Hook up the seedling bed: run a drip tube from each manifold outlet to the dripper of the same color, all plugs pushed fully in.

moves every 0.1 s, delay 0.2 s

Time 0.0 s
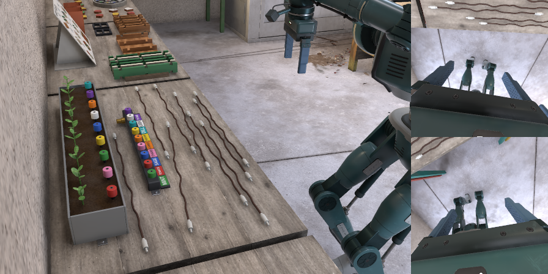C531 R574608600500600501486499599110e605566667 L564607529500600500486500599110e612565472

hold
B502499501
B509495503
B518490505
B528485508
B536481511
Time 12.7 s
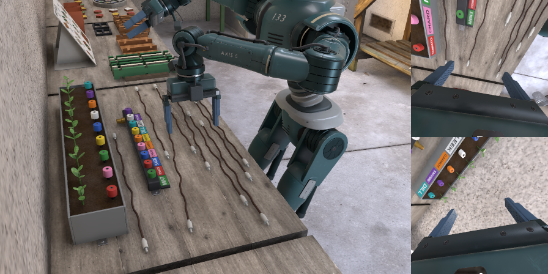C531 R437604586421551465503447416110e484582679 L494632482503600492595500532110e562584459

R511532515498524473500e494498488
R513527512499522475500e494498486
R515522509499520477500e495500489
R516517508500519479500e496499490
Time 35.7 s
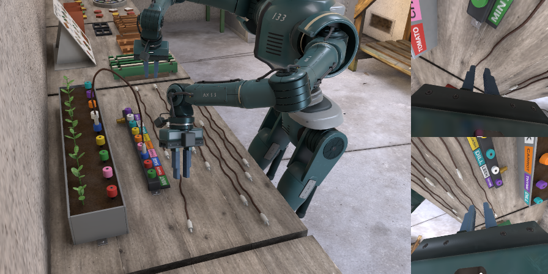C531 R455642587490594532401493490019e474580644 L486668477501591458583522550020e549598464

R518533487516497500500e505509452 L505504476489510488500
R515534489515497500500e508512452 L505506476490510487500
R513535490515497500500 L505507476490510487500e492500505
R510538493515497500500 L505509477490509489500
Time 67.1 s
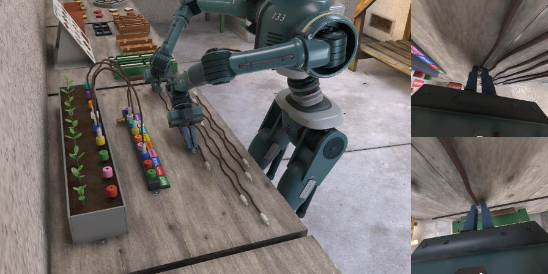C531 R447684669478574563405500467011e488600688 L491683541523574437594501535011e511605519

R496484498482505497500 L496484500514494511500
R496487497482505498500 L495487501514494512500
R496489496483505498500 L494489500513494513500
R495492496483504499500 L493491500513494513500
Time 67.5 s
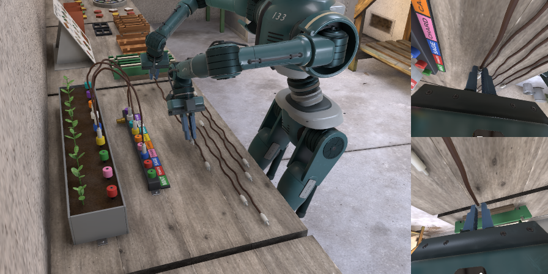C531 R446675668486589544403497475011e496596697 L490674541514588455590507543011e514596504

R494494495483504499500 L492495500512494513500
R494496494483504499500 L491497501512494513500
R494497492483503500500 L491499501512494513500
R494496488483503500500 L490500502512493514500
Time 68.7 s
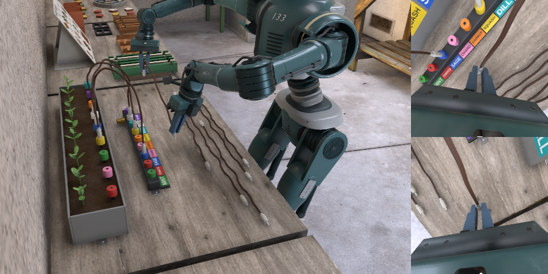C531 R438662651492595471401490496011e505596704 L475669542461592503560523576011e531598477

R494469460485503498500 L483494502511489511500
R490471454486503498500 L482493503511488509500
R485477452487503498500 L481493503510488508500
R478485450489503498500 L481493502509488507500
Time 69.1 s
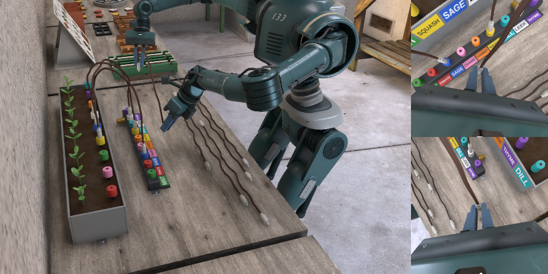C531 R436651637492588452400492501011e502594702 L469667543447584510546519587011e535603474

R473492450490503498500e471499470 L482493503508489506500
R471496451492504498500e471498466 L482494503507489505500
R469498453493504499500 L481495503506488504500
R468500454495504499500 L481495503505488503500
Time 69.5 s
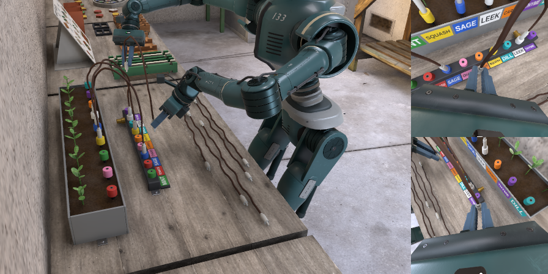C531 R427642613493577436400497508011e491594691 L460663544435575511526508596011e535608476

R468501454496504499500 L482497503504489502500
R469503454497504500500 L482500502503491501500e489501513
R471507457 L484505501501493500500
R477514467 L490508501
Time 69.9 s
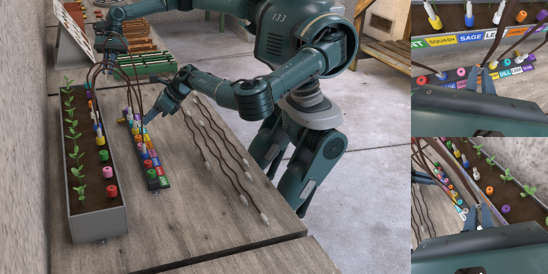C531 R413641593491571430401500513011e479596673 L451661546430571505508501600011e530612480

R485521479 L497511501
R493518491 L500508500
R498512498 L500504500500500501500
R499507501500501500500
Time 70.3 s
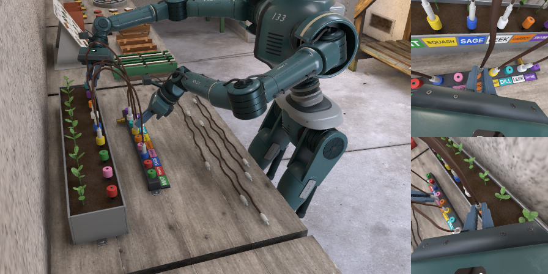C531 R404646579489570430401500515011e473600654 L447664546430571501502500600011e528613484

hold
hold
hold
hold
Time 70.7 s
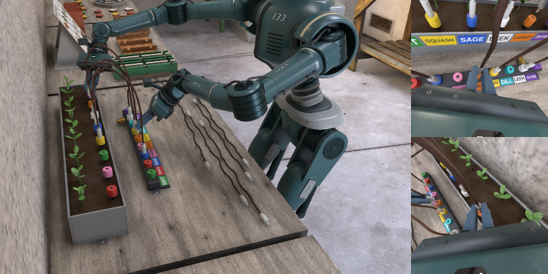C531 R403651577489570430401500516011e473602652 L447666546429571501502500600011e528614484

R502501501 L501502501
R503502502 L501504501
R502505502 L501507501
R500508501e500500499 L500508500
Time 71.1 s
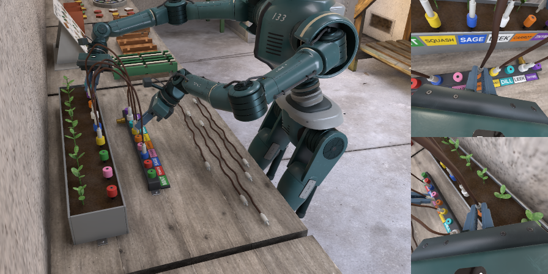C531 R403651577489570430401500516011e473602653 L447666546429571501502500600011e528614484

R500511499 L500511500
R500511499 L500512500
R500508500
hold
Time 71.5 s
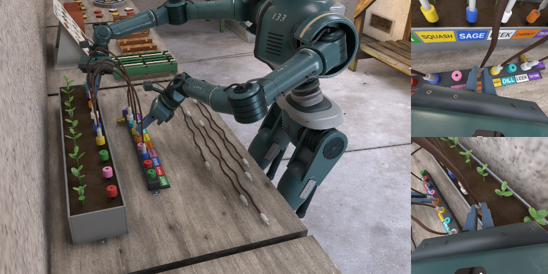C531 R403654578489570430401500516011e473603653 L447669546429570501502501600011e528616485

L500506500
hold
hold
R500511500502500499500 L500510500501500497500
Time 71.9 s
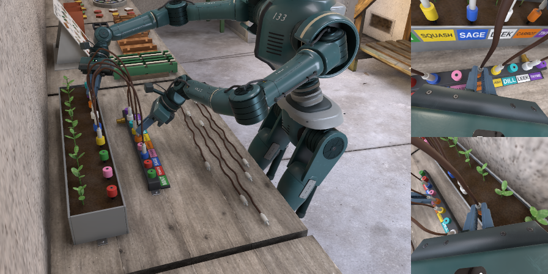C531 R403654578488570429401500516011e474604653 L447670546428570501502501600011e528617485

R500516500503500499500 L501515500500500496500
R500521501504499499500 L501518501500501496500
R500524501 L501523501
R500528501504500498500 L501526500501500495500
R500530501505500497500 L501527500
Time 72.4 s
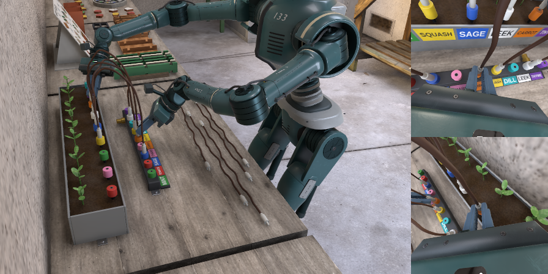C531 R403655578488570430401499516011e474604652 L447671546428570501502501600011e528618486

L501525501500500493500
R500528501 L501523501
R500519500504499498500 L501516501500500495500e499500501
R500509500502499498500 L501508500501500497500e499496499
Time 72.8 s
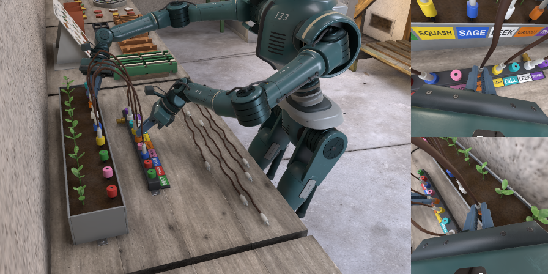C531 R403656578487570429401498517011e474606651 L447672546428569501502501600011e528619486

R500504500 L501504501e500498499
R500501500501500499500 L500500501500501498500e500498499
Le500498500
hold
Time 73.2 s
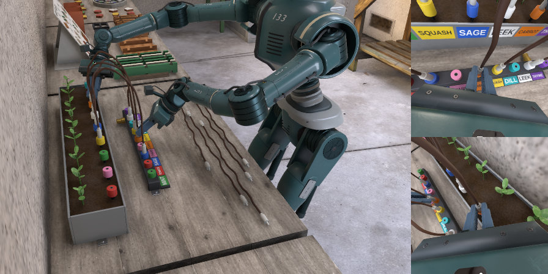C531 R403656578489570430401500516011e474605652 L447672546429570501502500600011e528618485

R501500500 L501499501501500500500
hold
hold
R501500500500500500510 L501499501500500500510
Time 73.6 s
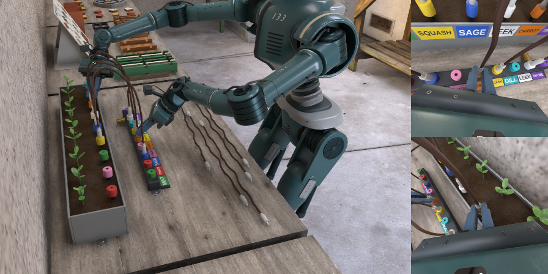C531 R403656578489570430401500516011e474605652 L447672546429571501502500600011e528618485

R501500500500500500508 L501499501500500500508
hold
hold
hold
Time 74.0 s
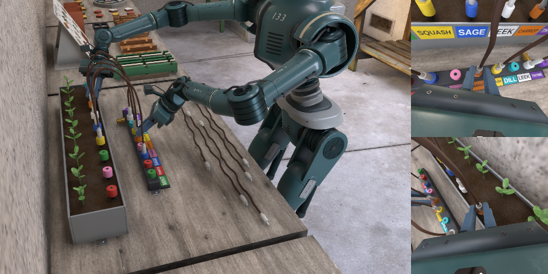C531 R404656578488571430401500516019e474605653 L447672547429571501502500600019e528618485

hold
R502492511 L506497499
R505483521 L513493499
R512477524501500500500 L518490499497503496500
R519476520503499500500e508478532 L520490499493506491500
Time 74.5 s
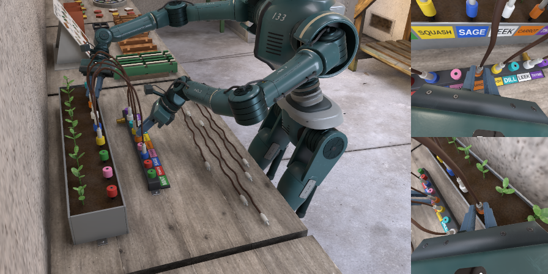C531 R404655579489571430401500516019e474604655 L448671546429571501502500600019e529617485

R525482516509498500500 L519492498491508489500e496479497
R530489513514497500500 L519492498491509488500e496477498
R532494512516496501500 L519493497491510487500
R533497513516496501500 L519494496490510487500
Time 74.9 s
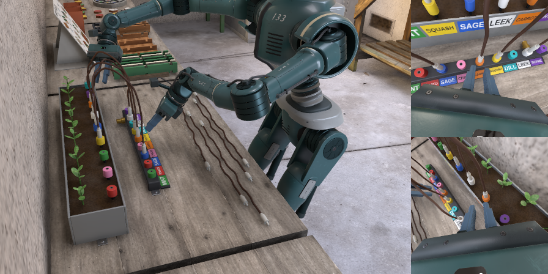C531 R412646588489575434401499515019e477595668 L456667546437578500510508599019e529611482

R532498513516497501500 L519496495490509487500
R532499513517497500500 L519497495490509487500
R532500514517496500500 L519498494490510487500
R531502515516496500500 L518498493490509487500
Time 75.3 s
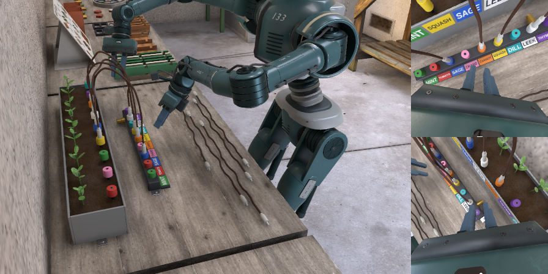C531 R424644593490586450401495510019e481585674 L463664544451587497525517595019e528603482

R530503517516497500500e505485503 L518499492490509487500
R528505520516497501500e505486502 L518501492490509487500
R526506521516496501500e504490502 L518502491490509487500
R524508523516496500500e503492501 L517503491490509487500
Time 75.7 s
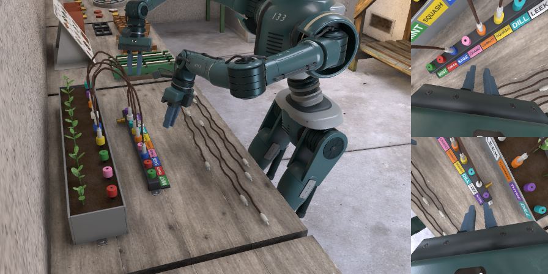C531 R439644600492597475400492503019e483579676 L473663541470595488544525586019e526598483

R522509525516497500500 L516503490490509487500
R520510526516497500500 L516505490490510487500
R518510527516497500500 L516505490490510487500
R517511528517497501500 L515505490490509488500
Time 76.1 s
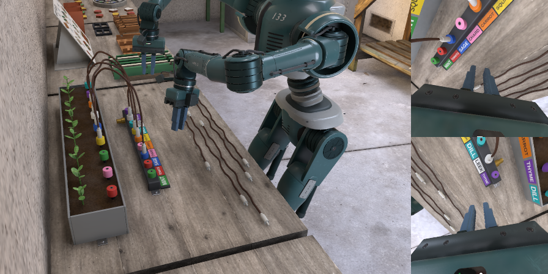C531 R450648610491600498401491495019e485575677 L480665537486596477561527575019e524596486

R517511528517496501500e499504500 L515505490490509488500
R517511528516496500500e498508500 L516505490490509487500e494497509
R516512528516497500500e498508502 L515505490490509487500
R516513528516497501500e497512501 L515505491491509488500
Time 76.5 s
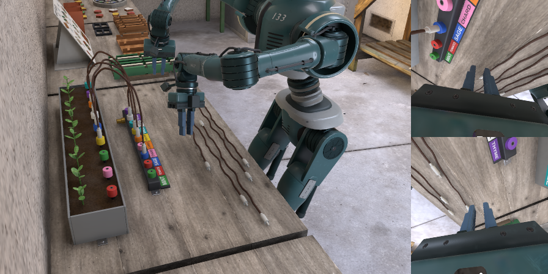C531 R458652622489597522401492488019e485575677 L487667533500593464576524561019e522596489

R516514527516497501500e496512498 L516506490491509487500
R515515525516497500500 L515507490490510487500
R514519522516497500500 L514508491490510488500e492496515
R512523520516496501500 L514508492490509488500e491493518
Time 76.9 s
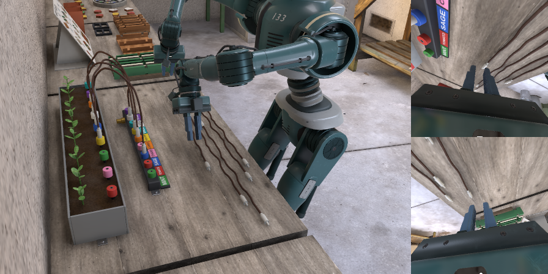C531 R465658634486589544402494481019e484579677 L494669528511586450587516547019e519596493

R509529515515497501500 L513509492490509488500
R507532510514497500500 L512512492492508489500
R503531504508498500500 L508514494495505493500
R501527501 L504514497
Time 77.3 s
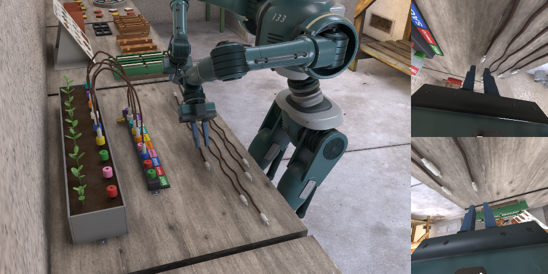C531 R470668643483576563403498476019e479585670 L500673525518575436595504532019e516595500

R500516500 L501508500
hold
hold
hold
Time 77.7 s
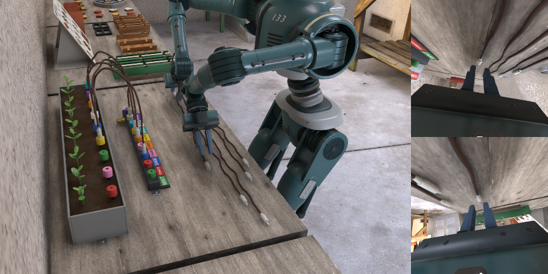C531 R471679644482571568403500474019e476592664 L502678523520570432596500527019e515599502

R499504504500501500500 L501504496
R497508509e502507507 L501508491500501500500
R497511510500501500500e503512510 L502512488
R497513509e502512508 L502512490
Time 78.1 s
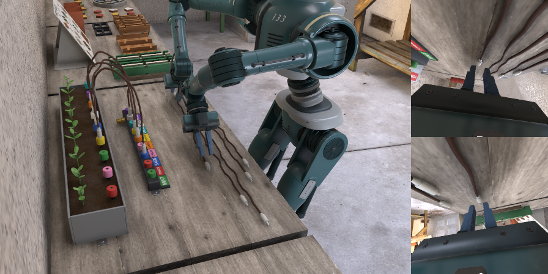C531 R471680645482571568403500474019e476592664 L503679522520571432596500528019e515599501

R498513506e502512505 L501512493e501504498
R498510503e501511503 L500511497e501505499
R499507501e502510504 L500508499500501500500
R500505500e502509504 L500505500
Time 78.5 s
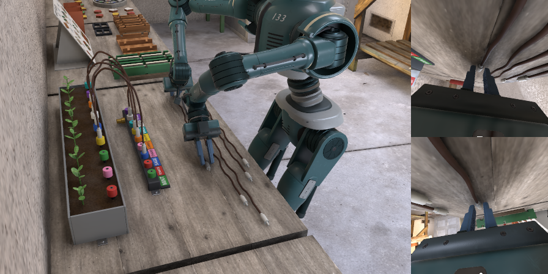C531 R470685649483571568403500475019e477597667 L503684518519571432596500527019e516601499

L500504500
R500505500
hold
hold
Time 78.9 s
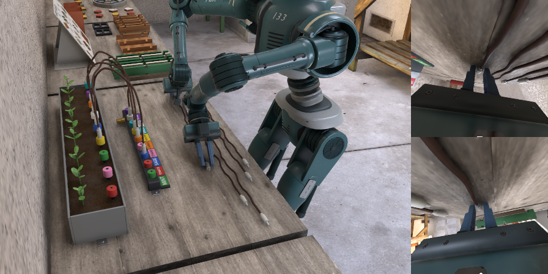C531 R469686649482570569403500475019e478600669 L503685518518570431597500526019e516603500

R500505500499500499481 L500505499501500500481
hold
hold
hold
hold
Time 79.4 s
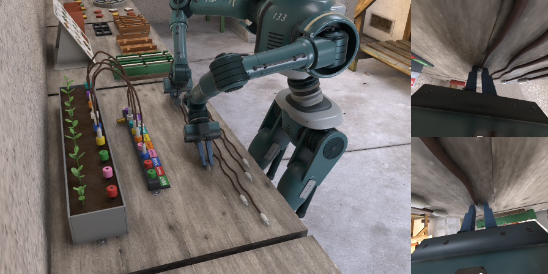C531 R469686649482570569403500475019e478600668 L503685518519570431597500526011e516603500

hold
hold
hold
hold
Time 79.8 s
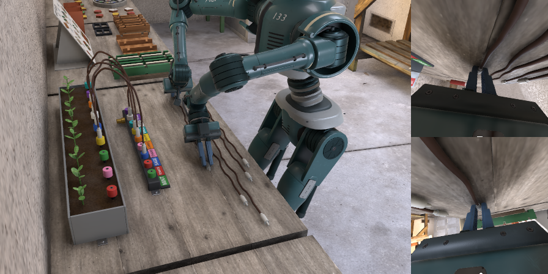C531 R469686649482570569403500475011e477600668 L503685518519570431597500526011e516603500

hold
R500496501496501499500 L499496499504499502500
R499488500492502499500 L499487499507498503500
R498480499487504499500 L498479499511496505500
R498478499484505498500 L497478499514495507500
R496481498483505499500 L495481499516495509500
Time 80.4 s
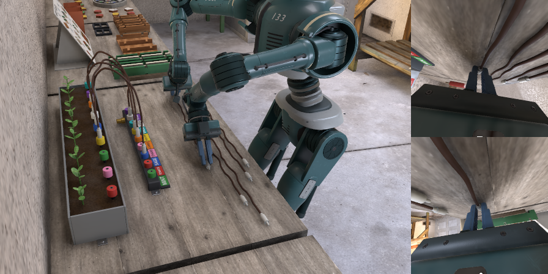C531 R469684648484574565403500477011e479598672 L503683518518574435596501527011e518600496

R495484498483505500500 L494484499515495510500
R494486497482505500500 L493487499514494511500
R493489496482505500500 L492489500514494511500
R492492495483504501500 L491491500514494511500
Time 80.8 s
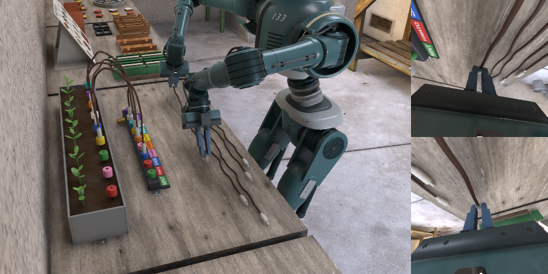C531 R468676648489587548401497483011e488593687 L502675518512587452594505534011e526593483

R492495494483504502500 L491494499513494511500
R492497493483504502500 L490498500513494512500
R490498493483504502500 L488500502513494513500e521501483
R488496491483504502500 L486500506513494512500
